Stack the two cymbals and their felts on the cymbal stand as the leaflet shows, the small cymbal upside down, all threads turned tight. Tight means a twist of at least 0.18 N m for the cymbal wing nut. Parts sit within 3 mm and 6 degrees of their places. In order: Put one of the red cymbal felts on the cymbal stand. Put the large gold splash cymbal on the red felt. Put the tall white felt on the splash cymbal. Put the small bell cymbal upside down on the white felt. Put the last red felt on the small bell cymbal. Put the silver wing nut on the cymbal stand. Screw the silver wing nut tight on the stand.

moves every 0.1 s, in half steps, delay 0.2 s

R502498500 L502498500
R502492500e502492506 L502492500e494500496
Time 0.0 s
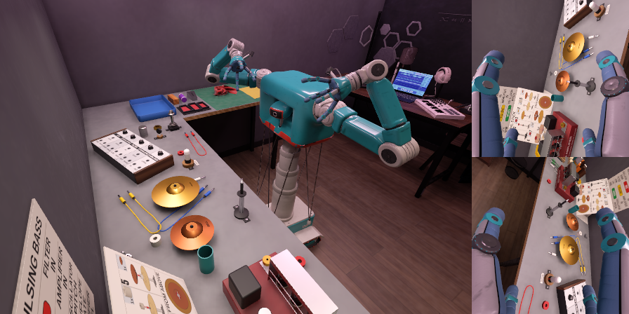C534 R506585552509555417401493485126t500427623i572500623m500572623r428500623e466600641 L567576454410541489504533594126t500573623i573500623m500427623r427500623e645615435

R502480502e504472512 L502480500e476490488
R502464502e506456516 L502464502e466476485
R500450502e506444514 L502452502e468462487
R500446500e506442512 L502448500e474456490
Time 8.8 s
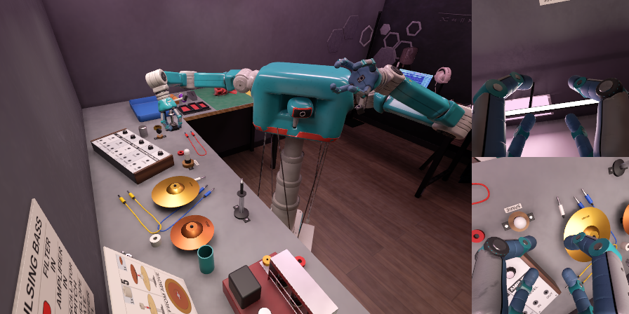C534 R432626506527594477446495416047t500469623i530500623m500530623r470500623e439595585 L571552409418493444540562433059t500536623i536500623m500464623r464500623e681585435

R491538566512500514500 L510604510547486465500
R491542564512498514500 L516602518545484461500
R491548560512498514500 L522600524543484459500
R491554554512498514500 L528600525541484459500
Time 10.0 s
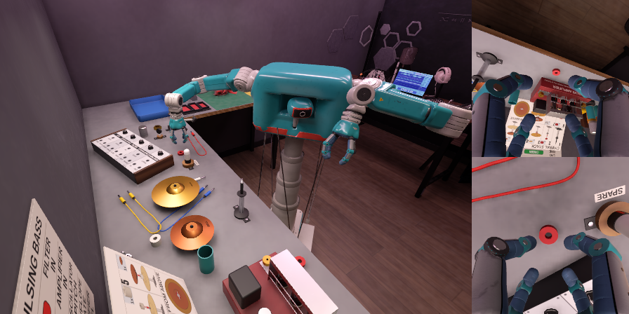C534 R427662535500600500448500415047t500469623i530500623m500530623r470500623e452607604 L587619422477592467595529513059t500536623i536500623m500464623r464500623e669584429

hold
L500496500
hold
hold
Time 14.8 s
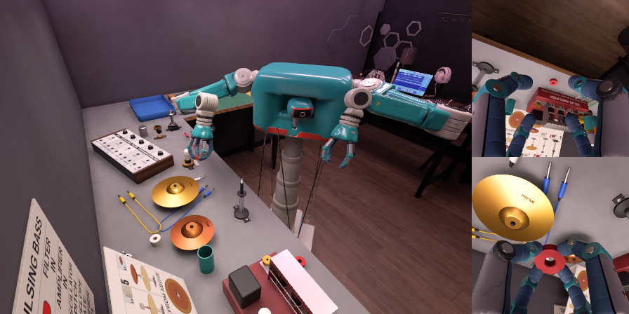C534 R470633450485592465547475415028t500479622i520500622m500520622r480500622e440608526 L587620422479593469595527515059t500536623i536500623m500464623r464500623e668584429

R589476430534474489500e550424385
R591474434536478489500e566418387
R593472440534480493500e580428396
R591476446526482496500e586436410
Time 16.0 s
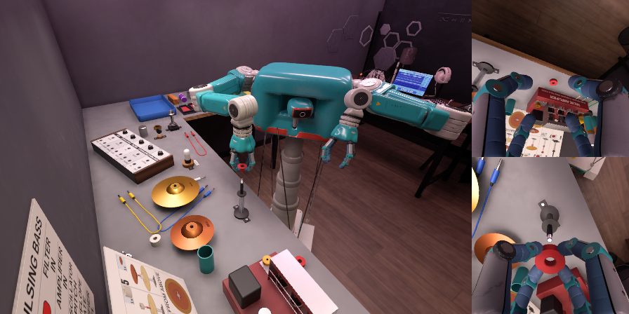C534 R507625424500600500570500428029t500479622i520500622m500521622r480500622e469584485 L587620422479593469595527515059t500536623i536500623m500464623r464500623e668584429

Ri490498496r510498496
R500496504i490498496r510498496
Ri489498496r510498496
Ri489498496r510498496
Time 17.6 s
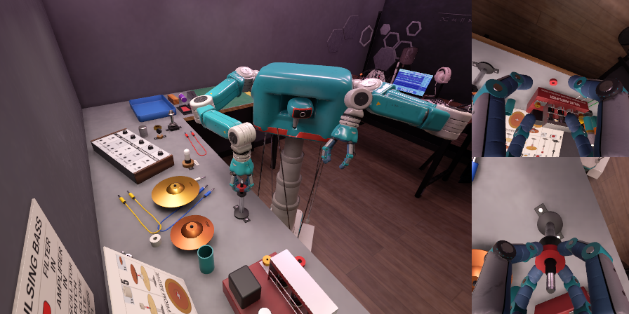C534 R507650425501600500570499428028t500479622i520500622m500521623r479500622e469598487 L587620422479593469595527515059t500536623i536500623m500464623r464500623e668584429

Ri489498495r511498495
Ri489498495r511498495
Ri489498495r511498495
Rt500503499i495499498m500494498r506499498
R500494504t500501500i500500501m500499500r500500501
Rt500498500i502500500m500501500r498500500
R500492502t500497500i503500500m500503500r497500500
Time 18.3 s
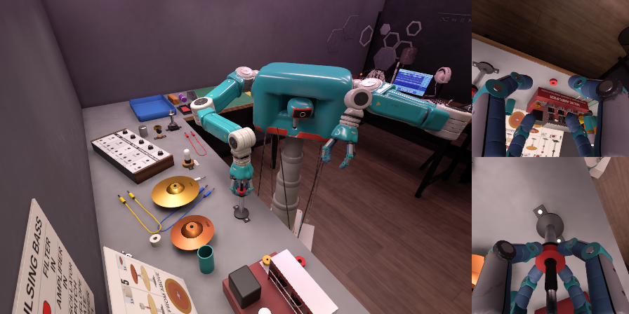C534 R507652425500600500570499428029t500479622i521500623m500522623r479500623e469599487 L587620422479593469595527515059t500536623i536500623m500464623r464500623e668584429

R500492502t500496499i504500499m500504499r497500499
R500490502t500494501i507500500m500507500r494500500
R500474502500502502500t500495501i507500500r494500500
R500444502498502502500t500496501
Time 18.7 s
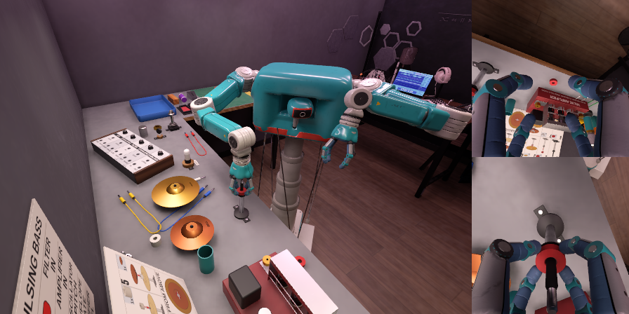C534 R507651425500600500570500428038t500475622i525500622m500526623r475500623e469599487 L587620422479593469595527515059t500536623i536500623m500464623r464500623e668584429

R496418508492506502500t500497500r497500500e482456504
R488404522486512504500t500498500e464448519
R471412545480516506500
R451438567476520504500
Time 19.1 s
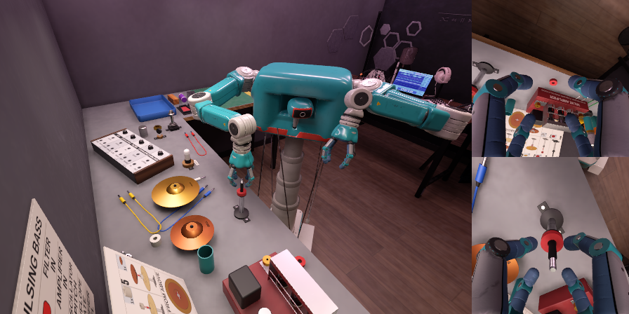C534 R506635427498600494566497425046t500470623i530500623m500530623r470500623e464590488 L587620422479593469595527515059t500536623i536500623m500464623r464500623e668584429

R438458583474522504500
R434464587474522504500
R436464587476518504500
R436466587480516502500
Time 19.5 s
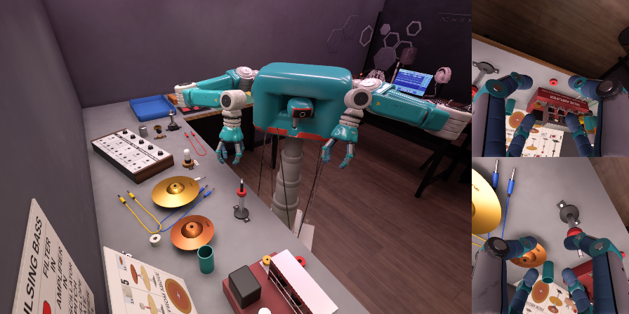C534 R493624442492596475553483417046t500470623i530500623m500530623r470500623e447586506 L587620422479593469595527515059t500536623i536500623m500464623r464500623e668584429

R443470577486512500500
R457476559492506500500
R473484537
R488492516
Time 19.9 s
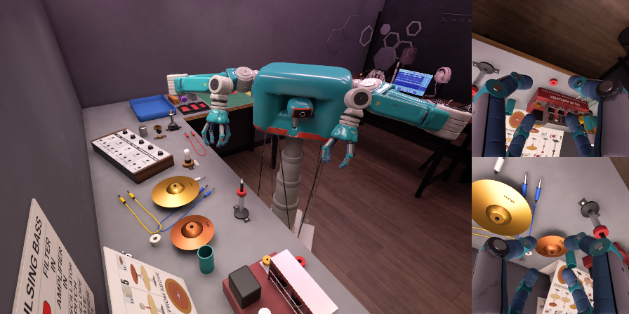C534 R480618458488593464546473415046t500470623i530500623m500530623r470500623e436582528 L587620422479593469595527515059t500536623i536500623m500464623r464500623e668584429

hold
hold
hold
hold
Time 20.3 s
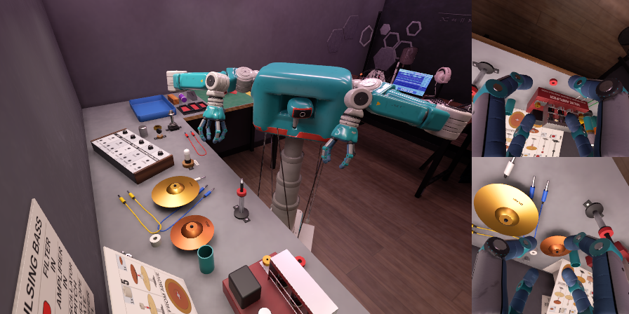C534 R478617460488593465546474415046t500470623i530500623m500530623r470500623e435581531 L587620422479593469595527515059t500536623i536500623m500464623r464500623e668584429

B501500497
B503500490
B507500478
B510499465
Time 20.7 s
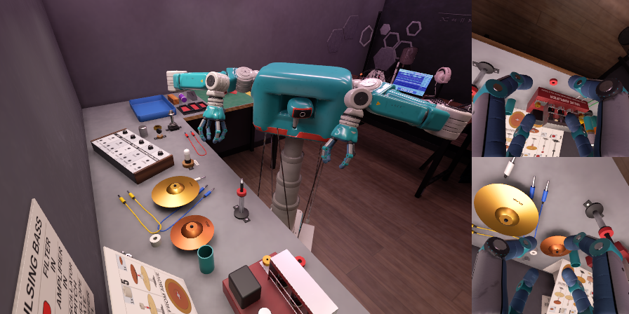C534 R478617460488593465545474415046t500470623i530500623m500530623r470500623e435581531 L586620421479593469595527514059t500536623i536500623m500464623r464500623e667584427

R498498502 L496498500 B513498456
B517497449
B520495444
R498498500500502500500 B521494440
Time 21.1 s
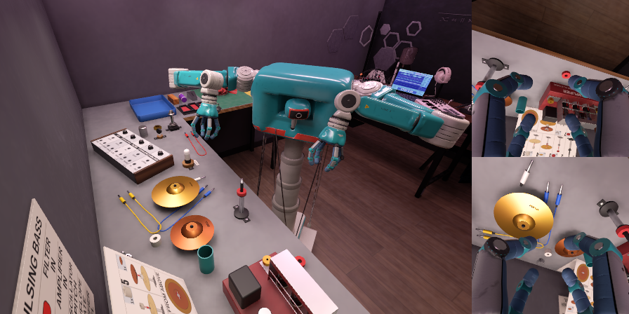C534 R467617470483593467533474409046t500470623i530500623m500530623r470500623e435581545 L568620416475593472596527500059t500536623i536500623m500464623r464500623e650584410

B523492442
B524489446
B524488445
B523486444
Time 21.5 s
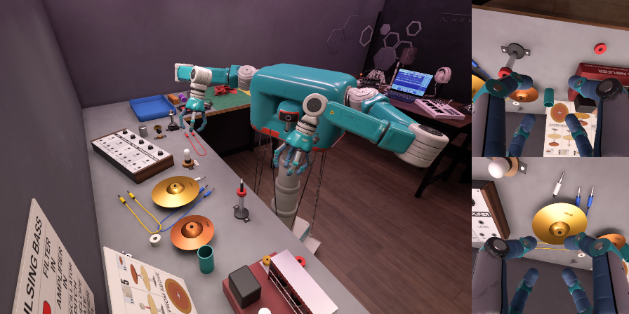C534 R451617487475593472510474404046t500470623i530500623m500530623r470500623e437581568 L537620411469593479594527478059t500536623i536500623m500464623r464500623e615584387

B522484447
B520481452
B518479457
B515477464
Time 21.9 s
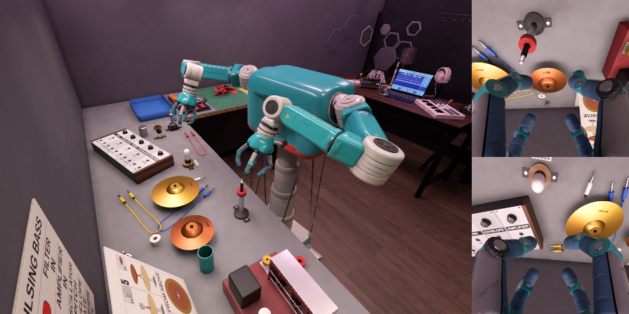C534 R440617506470593478488474404046t500470623i530500623m500530623r470500623e445581588 L506620412465593486586527457059t500536623i536500623m500464623r464500623e577584371

B513475473
R502498500 B510473483
B507472492
B504470502
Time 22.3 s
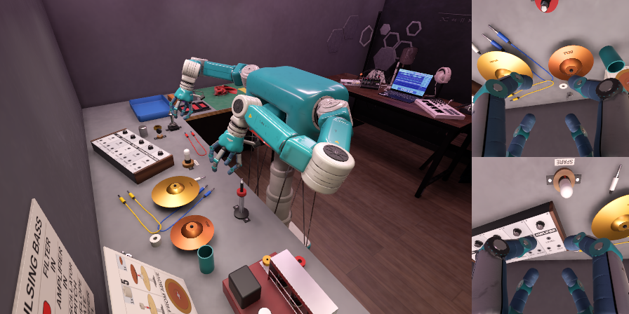C534 R434617520467593483474474407046t500470623i530500623m500530623r470500623e452581600 L486620417463593492579526445059t500536623i536500623m500464623r464500623e550584366

R506496502500498502500 B501470508
hold
R502496500500500500500
hold
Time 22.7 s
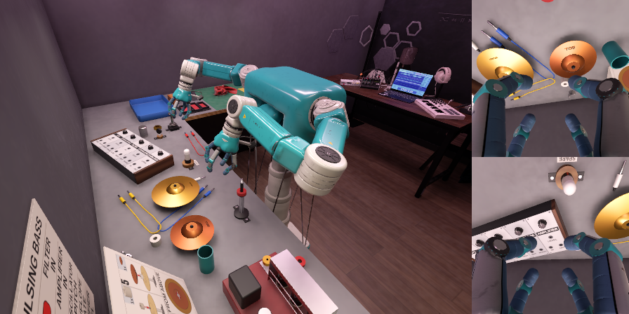C534 R434617517466593482476474407046t500470623i530500623m500530623r470500623e450581598 L487620416463593491580527446059t500536623i536500623m500464623r464500623e551584365

hold
hold
L506496502
R504496502
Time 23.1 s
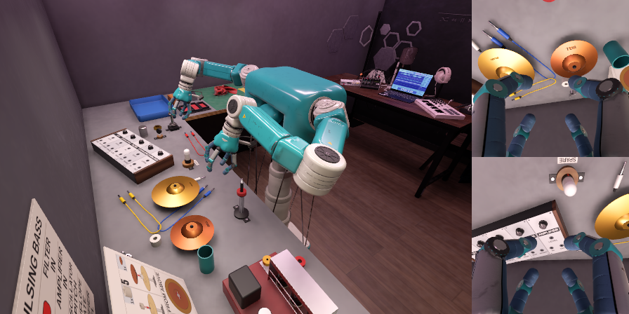C534 R434618519467593483474474407046t500470623i530500623m500530623r470500623e451581600 L486620417463593492579527445059t500536623i536500623m500464623r464500623e550584365

hold
hold
R495518472498500498500t500494500i506500500m500507500r494500500 L476516504502500500500 B500500500
R491540444492500492500 L450536507510500500500
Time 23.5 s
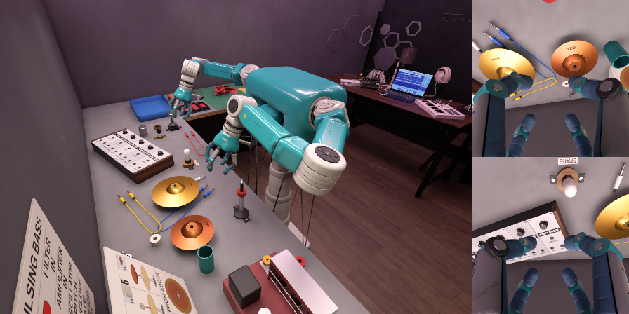C534 R434617519467593483474474407046t500470623i530500623m500530623r470500623e451581600 L486620417463593492579527445059t500536623i536500623m500464623r464500623e550584365

R485554430482498480500 L432548507526500500500
R483558420469496471500 L426552501544500497500
R482560416463496463500m500501500 L424554499554498497500
R483558420459496461500 L428552501558498497500
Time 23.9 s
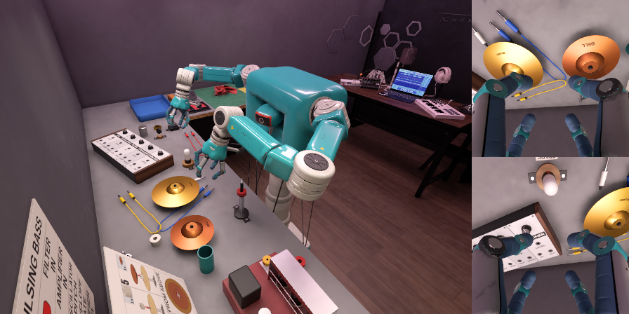C534 R432629505480593470471465411059t500464623i536500623m500536623r464500623e448591592 L472630419465593510579535451059t500536623i536500623m500464623r464500623e546594368

R485556428457496455500 L432550501564500493500
R485556436455494451500 L436550501566504493500
R485566442459494455500 L440562501558504493500
R487574448467496465500 L448572501546502493500
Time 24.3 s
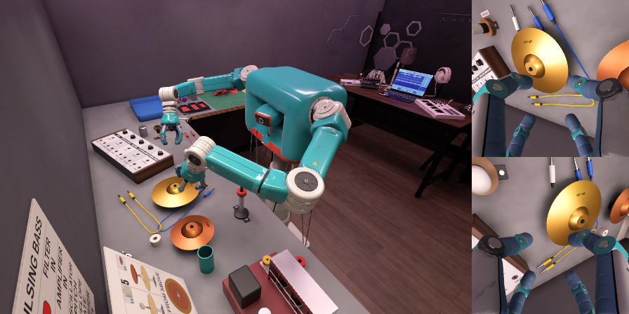C534 R429642487513580442459451423059t500464623i536500623m500537623r464500623e449608584 L457642420470580552582550472059t500536623i536500623m500464623r464500623e542609373

R493568466482498480500 L468564501526502498500
R500552486494500494500 L488548502
R502524498 L498524502
R502506502
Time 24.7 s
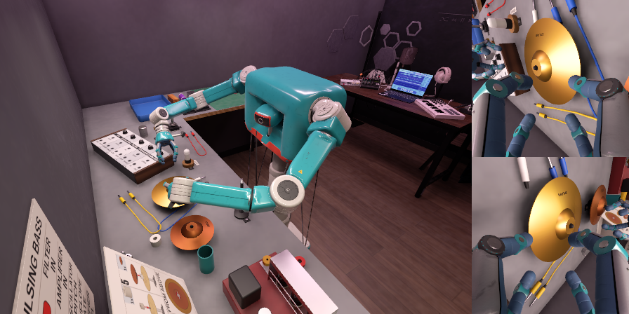C534 R427656478528567431451448430059t500464623i536500623m500537623r464500623e452621576 L449656421473567569583553482059t500536623i536500623m500464623r464500623e537619382

hold
hold
hold
hold
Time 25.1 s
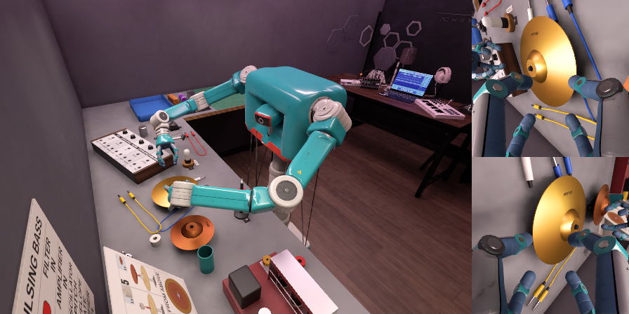C534 R427658478528567431452448430059t500464623i536500623m500537623r464500623e452622576 L449657421473567569583553482059t500536623i536500623m500464623r464500623e536620383

L502496500
L504496500
hold
hold
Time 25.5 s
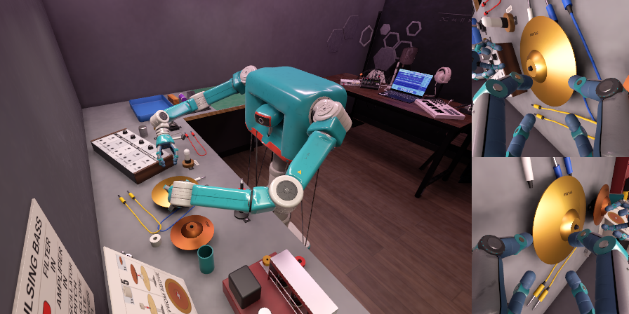C534 R427657478528567431452448430059t500464623i536500623m500537623r464500623e452622576 L449657421473567569583553481059t500536623i536500623m500464623r464500623e537620382

hold
R506522490 L502524506
R512546480 L502554514
R515554472 L498564522
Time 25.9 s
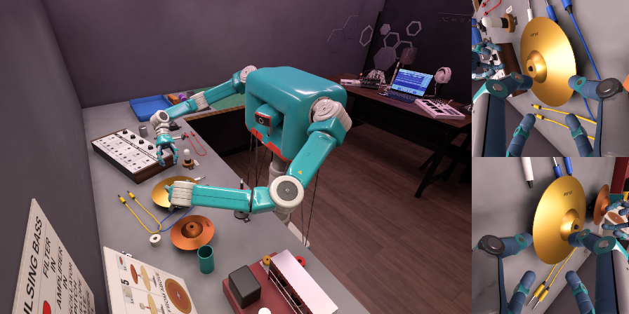C534 R427659477528567431452448430059t500464623i536500623m500537623r464500623e452623575 L450659421473567569583553481059t500536623i536500623m500464623r464500623e537621383

R515552468 L494560526502498500500
R513540470 L493546528
R512524478 L492528524
R508510488 L496512516
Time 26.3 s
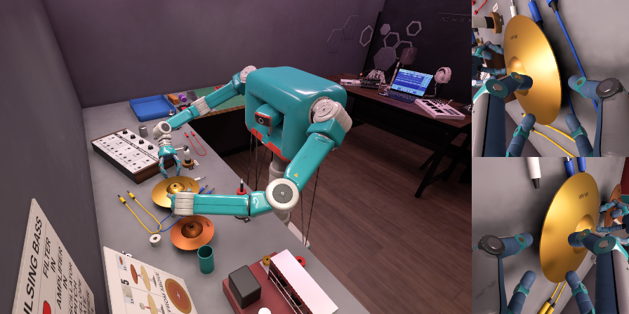C534 R430671471528567431452448430059t500464623i536500623m500537623r464500623e455628568 L448673426472567569583553482059t500536623i536500623m500464623r464500623e535627389

hold
hold
hold
Rt500503500i497500500m500496500r504500500 Lt500496500i496500500m500504500r504500500
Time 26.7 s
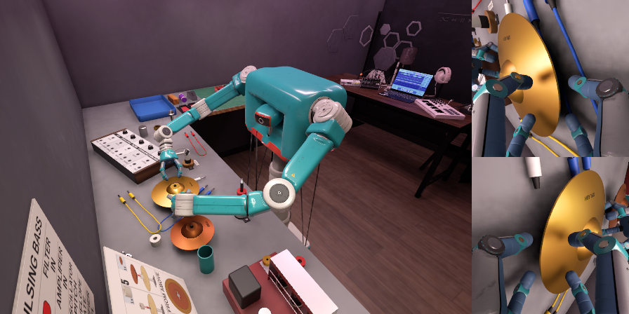C534 R431673469528567431452448430059t500464623i536500623m500537623r464500623e455629567 L448674428472567569583553482059t500536623i536500623m500464623r464500623e534628390

Rt500511500i489500500m500488500r512500500 Lt500488500i488500500m500512500r512500500
Ri489500500m500488500 Li488500500m500512500r512500500
Rt500511500i489500500m500488500r512500500 Lt500488500i488500500m500512500r512500500
Rt500511500i489500500m500487500r512500500 Lt500488500i487500500m500513500r513500500
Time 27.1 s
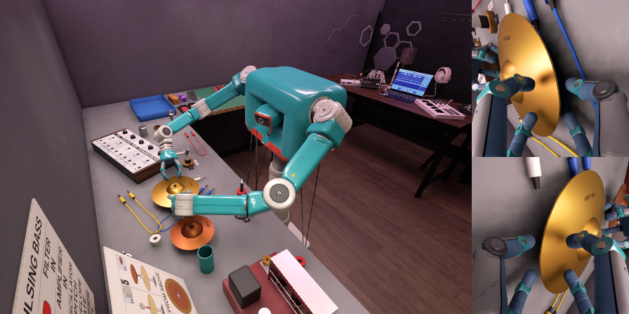C534 R431673469528567431452448430043t500472623i529500623m500529623r472500623e455629567 L448674428472567569583553482042t500527623i528500623m500472623r472500623e534628390

Rt500511500i489500500m500487500r512500500 Lt500488500i487500500m500513500r513500500
Rt500511500i488500500m500487499r512500500 Lt500490500
Rt500499500i490500500m500492499r506500500 Lt500497498i493500496m500507496r505500497
Ri493500500m500490498r500500499 Lt500493495i487500492m500513492r509500493
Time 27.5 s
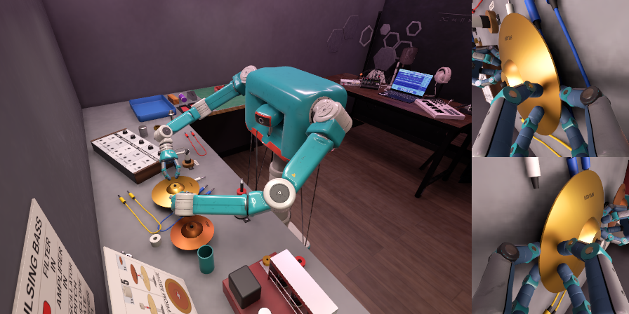C534 R431672469527567431452447430026t500481624i519500624m500520625r482500624e455629567 L448674428472566569583553483024t500518625i520500625m500480625r483500624e534628390

Rt500503498i495500498m500494497r506500497 Lt500490492i482500489m500517489r514500490
Rt500512496i490500494m500490495r513500494 Li486500493m500515492r513500493
Rt500516494i485500491m500485492r520500491 L502502502498500498500t500488494m500514494r514500493
R502496500t500517492i481499489m500481490r523499488 L502496500i489500496m500512495
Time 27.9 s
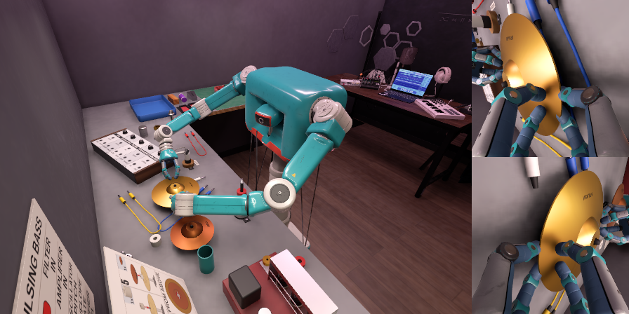C534 R431672469528566431452447430024t500480624i517500624m500517625r482500625e455629567 L448674428472566570583554483019t500517622i515500621m500485621r485500622e534628390

R502466498i484499492r522499489e488480508 L502466500i489501496
R502430498500500502500t500514494i490499496m499486494r519499491 L502430502t500490496i491501498m500509497r512501495e499466472
R502406500t500513495i494499499m499491497r517499492 L502406504t500491496i493501498m499507498r511501495
R504398500t500514494i493499498m499491496r519499490 L504398504t500490495i492501497m499508497r512501494
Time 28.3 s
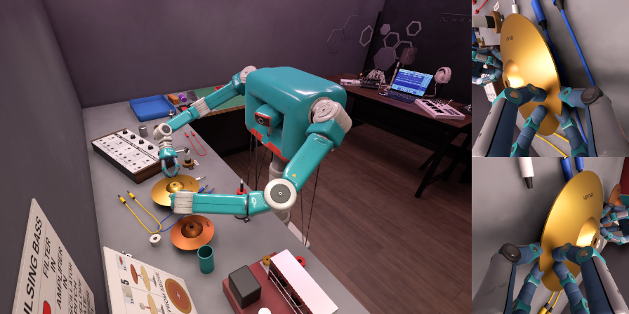C534 R431665469528566430452447431017t500482624i511500621m500513622r483500625e453626569 L448667428472566570583553483019t500517623i515500621m500485621r485500622e535625387

R506396496502498500500t500515493i492498497m498489495r521498488 L506396502t500488494i491502496m499510496r514501492
R510396494t500516491i491498496m498488494r522498487 L512398500i490502496m499511496r515502492
R524400490502498502500t500516492i491497496m498489495r522498487 L526402498498498498500t500487494i490502496m499510496r515502492
R540406485502498502500i492497496m497489495r522497487 L542408493i490502496m498510496r515502492
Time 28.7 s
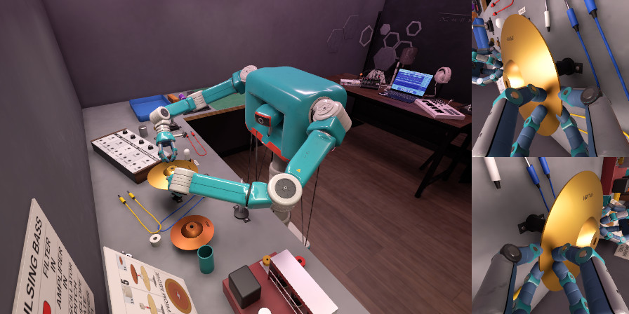C534 R431644469528566430452447430017t500482625i511500621m500512622r483500625e449616570 L449645428472566569583553483019t500518623i515500622m500485621r485500622e536616381

R558422477502498500500i492497497m497489495r523497487 L560422485i490503496m498510496r515502492
R573440471502498500500t499516492i492497497m497489495r523497487 L576442479498500500500t500487493i490503496m498510496r515503492e561474453
R585462466502498502500t499516492i492496498m497490496r523497487 L588464474498498500500i490503496m498510496r515503492
R593480464502498502500t499517492i493496498m496490496r523496487e494486478 L595482472i490503496m498509496r515503491
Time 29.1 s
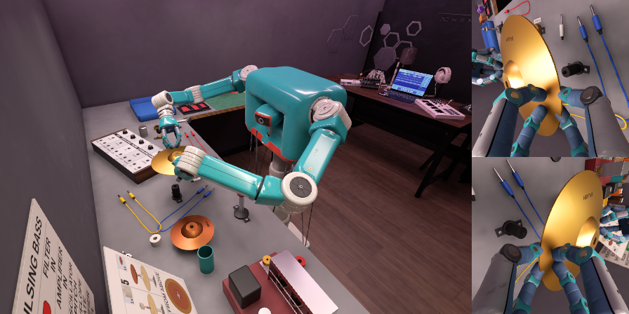C534 R443627465530566431453447429017t500482624i511500621m500512622r483500625e446610569 L460629424470566569583553485019t500518623i515500622m500485621r485500622e546610372

R595494464502498500500t499517492i493496498m496490496r523496487e495492472 L597496472496500498500i491503496m498509496r515503491
R593504464502498500500i494496498m496490496r523496487e499502466 L595504472496498498500i491503496m498509497r515503492
R593506464502498502500t499517491i494496498m496491496r523496486e503508456 L595506470i491504497m498509497r515503492
R595506462504498502500t499517491i494495498m496491496r524496486e503508450 L595508470i491504497m498509497r515504492
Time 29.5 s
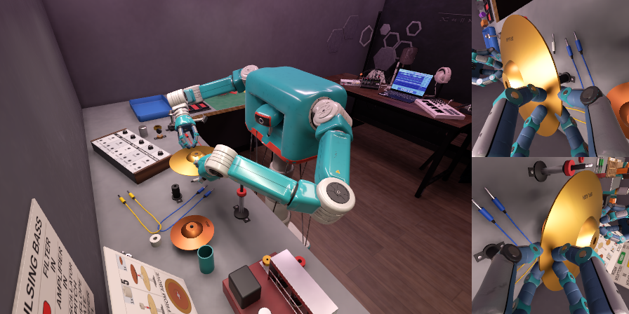C534 R462626458531566431455446429017t500482625i511500621m500512622r483500625e446610564 L481628417469566568584553487019t500517623i515500622m500485621r485500622e566608364

R595508462t499517491i495495498m495492496r524496486 L595510470496500498500i491504496m497508497r515504491
R595508464502498500500t499517491i495495499m495492497r524495486 L594510472i491504496m497508497r516504491
R593508464t499517491i495495499m495492497r524495486 L594508472496500500500t499486493i492504497m497508498r516504492
R587506466t499517491i495495499m495492498r524495486 L588508474i492504497m497508498r516504491e598448506
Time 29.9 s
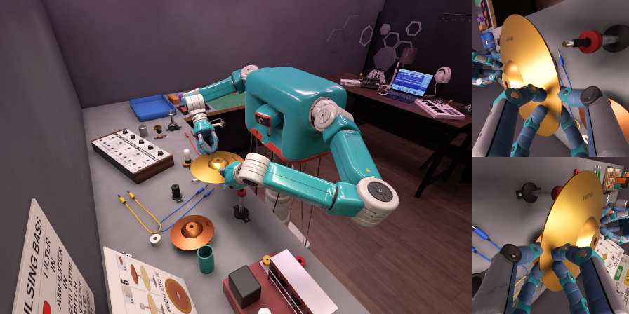C534 R482628450532566432456447428017t500482624i511500621m500513622r483500625e447612554 L502630410468566568584553488019t500518623i515500622m500485621r485500622e589604361

R572504473t499517491i495495499m495492497r524495486 L570506481496500498500t499486492i492504497m497507498r516504491e572450509
R552504479502500502500t499517491i495495499m495492497r524495486 L548504487i492505497m497507498r516504491
R528500487t499517491i495495499m495492497r524495486 L524502496i492505498m497507498r516504491
Rt499517491i495495499m495492497r524495486 L508500502i493505497m497507498r516504490
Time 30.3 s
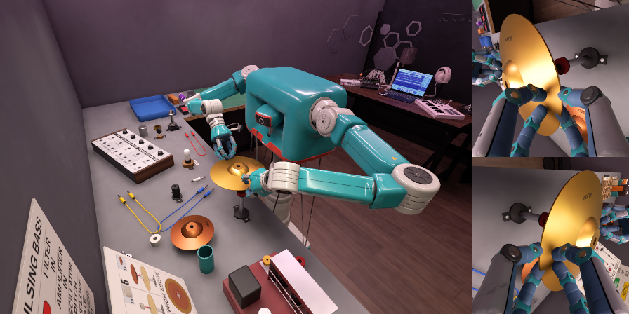C534 R497630445532566432456446428017t500482624i511500621m500512622r483500625e450615544 L517631405467566567584553489019t500517623i515500622m500485621r484500622e607595363

Rt499517491i495495499m495492497r524495486 Li493505497m497506498r516505490
Rt499517491i495495499m495492497r524495486 Li493505497m496506498r516505490
R504500496t499517491i495495499m495492497r524495486 L500502504i493505498m496506499r516505491
R504518496t499517491i495495499m495492497r524495486 L502520502i493505498m496506499r516505491
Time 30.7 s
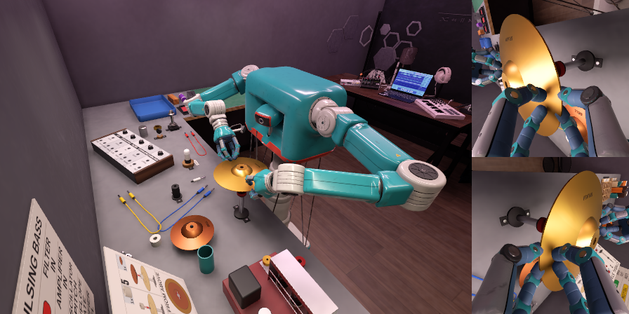C534 R498630445532566432457446428017t500482624i511500621m500512622r483500625e450615544 L518631404468566568584553489019t500517623i515500621m500485621r485500622e608594363

R504538496t499517491i495495499m495492497r524495486 L502538502i493505498m496506499r516505490
R502548496t499517491i495495499m495492497r524495486 L500548502i493505498m496506499r516505490
R502552496t499517491i495495499m495492497r524495486 L500552502i493505498m496506499r516505490
R504554496t499517491i495495499m495492497r524495486 L500554504i493505498m496506499r516505491
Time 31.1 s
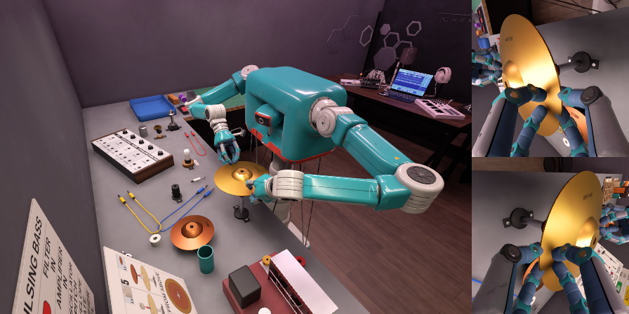C534 R498637445532566432457446428017t500482624i511500621m500512622r483500625e452619545 L518638404468566568584553489019t500517623i515500621m500485621r485500622e608599364

R502552496t499518491i495495499m495492497r524495486 L500554502i493505498m496506499r516505491
R502552498t499518491i495495499m495492497r524495486 L500552502i493505498m496506499r516505491
R502552498504500502500t499517491i495495499m495492497r524495486 L500552504i493505498m496506499r516505491
R502542498t499517491i495495499m495492497r524495486 L498542502i493505498m496506499r516505491
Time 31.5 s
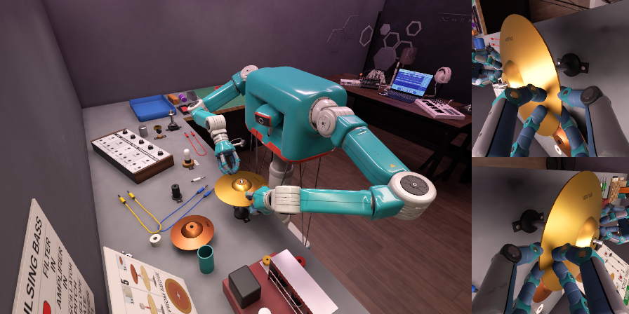C534 R498649444532565432456446428017t500482625i511500621m500512622r483500625e455625547 L518650404468566568584553488019t500517623i515500621m500485621r485500622e607606365

R504530496t499518491i495495499m495492497r524495486 L500532502i493505498m496506499r516505491
R502516496t499518491i495495499m495492497r524495486 L500516502i493505498m496506499r516505491
Rt499518491i495495499m495492497r524495486 Li493505498m496506499r516505491
Rt499518491i495495499m495492497r524495486 Li493505498m496506499r516505491
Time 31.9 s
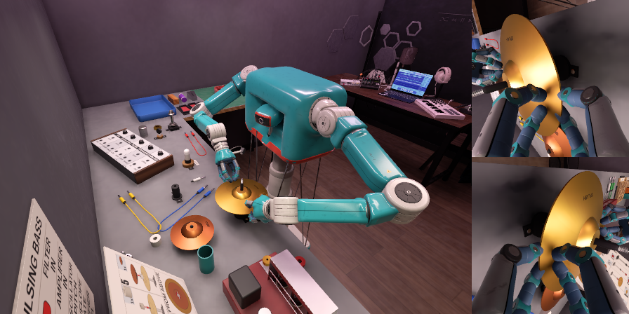C534 R498656444532566432457447428017t500482625i511500621m500512622r483500625e457629548 L518657404468566568584553488019t500517623i515500622m500485621r485500622e607610366

Rt499518491i495495499m495492497r524495486 Li493505498m496506499r516505491
Rt499514493i496497499m497494498r519498490 L500500502t500489494i495503498m497504499r513503493
R502498498t500505498i499499499m499498499r507499497 Lt500496498i498501499m499502499r504502498
R502498500t500499500i501500500m500501500r499500500 L500500500t500501500i501500500m500499500r499500500
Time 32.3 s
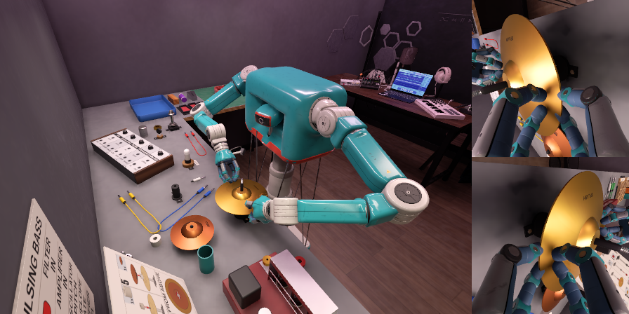C534 R498656444532566432457447428017t500482625i511500621m500512622r483500625e457629549 L518657404468566568584553488019t500517623i515500622m500485621r485500622e607610366

Rt500498500i502500500m500502500r498500500 Lt500502500i502500500m500498500r498500500
R500498500t500497499i504500500m500504500r497500499 L502500498t500503500i504500501m500496501r497500500
R500498504t500496499i505500500m500505500r497500499 L504498496498498500500t500504500i505500501m500495501r496500500
R498496508t500490499i514500502m500515501r488500498 L504496492t500512500i514500502m500484502r486500500
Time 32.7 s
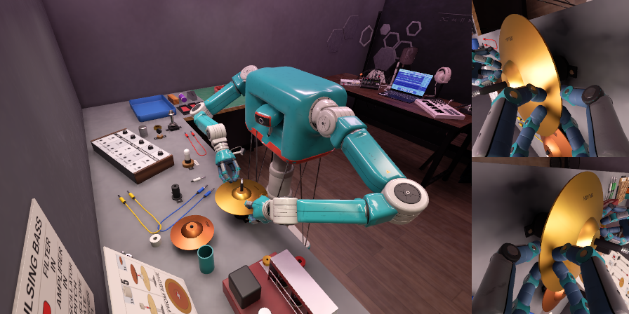C534 R498656444532566433457447427021t500479625i513500621m500514622r480500625e457628548 L518658404468567567584552488023t500520623i516500621m500484621r482500623e607610366

R489480528502500502500t500486499i519500502m500519501r483500498 L510492480t500513500i516500501m500484501r481500500
R477458546504500504500t500490499i517500502r487500499 L515486470498500500500m500487501r485500500
R459436551508502510500 L516464474490500500500i508500500r493500500e514454494
R441426549514504518500r498500500 L508444484482498498500r499500500e506430488
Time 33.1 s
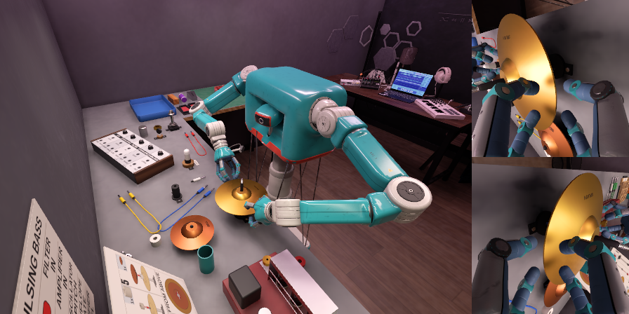C534 R495652450531568434458447426050t500466623i529500623m500530623r467500623e454625553 L520657400468567567584553488050t500533623i531500623m500469623r466500623e609608366

R427434553518504522500 L488436498476496498500m500498500e490434486
R417448562520504524500 L470440509472494499500e476456486
R413456570522506526500i501500500 L456448513468494501500e458472485
R415460574525506528500 L448458515466494501500e442490483
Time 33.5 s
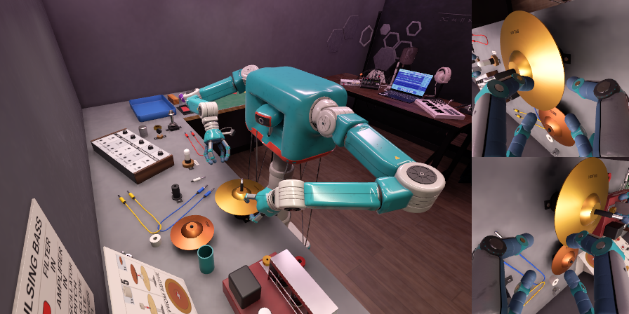C534 R479639462517580442463451421055t500465623i533500623m500534623r465500623e446608560 L518644398467578553585549481055t500534623i534500623m500466623r465500623e607595363

R421462577525506528500 L442464515464494499500e422508483
R428462583525506528500 L440466517464492499500e412516486
R432464587525504528500 L444464523464492501500
R434464591525506530500 L449462529464492501500
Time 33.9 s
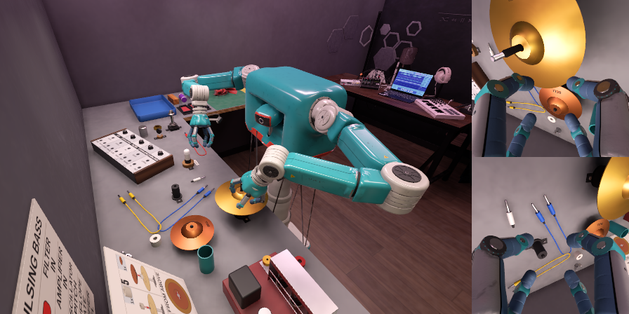C534 R461631480497591458469459414056t500465623i534500623m500534623r465500623e443593572 L505637400465590528587542473055t500534623i534500623m500466623r465500623e591595360

R438464593523506528500 L451458533466492501500
R440464595520504526500 L455456539470494501500
R442466595518504522500e525452572 L461456543474496500500
R446468593516504518500 L469458543480496500500
